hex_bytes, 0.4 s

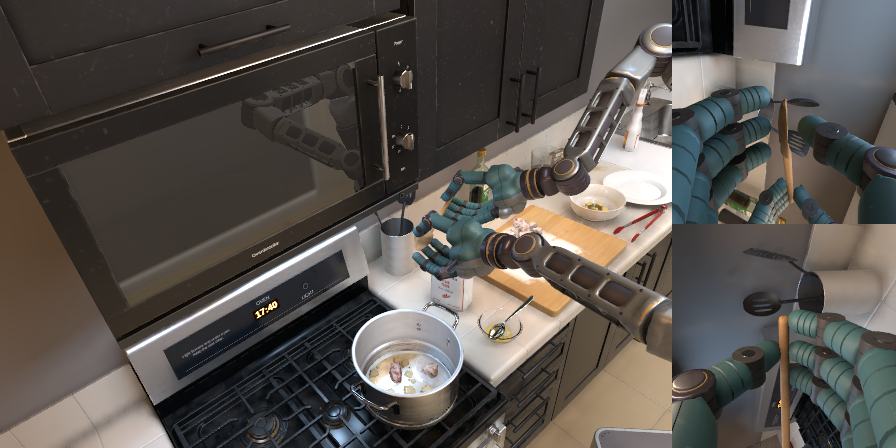R 260 825 1246, -76 43 48, 37 90 -21, 6, tips 0 -18 231, 37 16 234, 0 17 234, -37 16 234. L 153 830 1064, -56 39 73, -32 -92 24, 30, tips 0 31 232, 37 -27 234, 0 -28 234, -37 -28 234. Camera 1164, -7 57 82, 99 11 0

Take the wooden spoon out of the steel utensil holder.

80B7FF80A80E7F97EDFFF80080080080080080080080080080080080095983262A81981C80CCA780084B8018007BD8008007BB8018007BB801
